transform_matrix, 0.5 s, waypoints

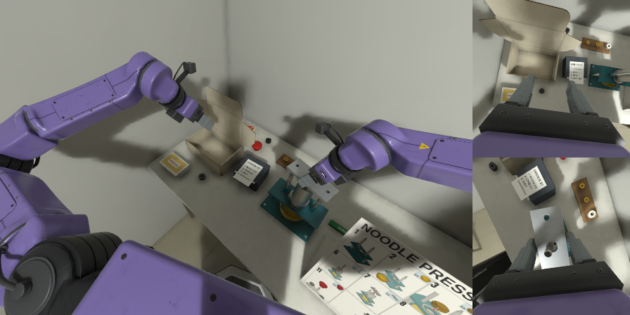R 452 -89 255, 21 26 -94, 82 -57 3, 61. L 500 276 323, 46 -20 -87, -39 -92 0, 64. Base. Camera 121 25 694, 58 20 -79, 33 -94 0
right matrix: 0.528 0.824 0.206 0.452 0.784 -0.566 0.257 -0.089 0.328 0.026 -0.944 0.255; gripper: 0.061
left matrix: 0.798 -0.389 0.461 0.500 -0.336 -0.921 -0.197 0.276 0.501 0.003 -0.865 0.323; gripper: 0.064
base: 0.000 0.000 0.000

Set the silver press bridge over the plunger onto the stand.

right matrix: 0.527 0.825 0.205 0.452 0.784 -0.565 0.256 -0.089 0.327 0.026 -0.945 0.256; gripper: 0.021
left matrix: 0.798 -0.389 0.461 0.500 -0.336 -0.921 -0.196 0.276 0.501 0.002 -0.866 0.324
